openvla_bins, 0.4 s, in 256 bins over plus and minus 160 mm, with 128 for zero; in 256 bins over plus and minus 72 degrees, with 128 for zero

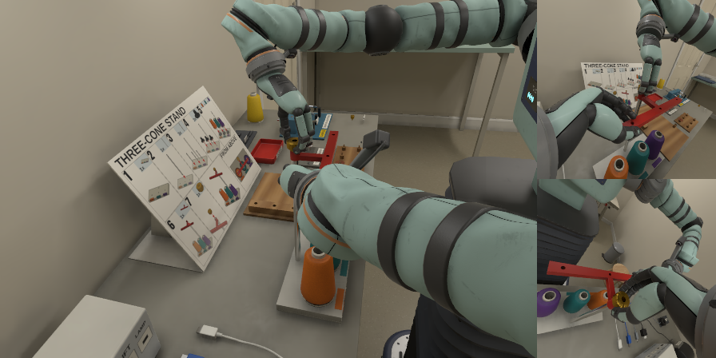R 43 -62 602, 7 83 55, 51 45 -74, 25, tips 13 21 104, 20 58 105, 6 57 105. L 75 5 535, 47 6 88, 85 25 -47, 11, tips 12 -24 105, 20 -48 105, 5 -49 105. Base. Camera 587, -7 -83 -55

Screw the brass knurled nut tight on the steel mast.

128 128 128 128 128 128 22 129 137 126 128 124 127 127 124 127 128 128 128 128 128 128 0 128 128 128 128 128 128 128 128 128 128 128 128
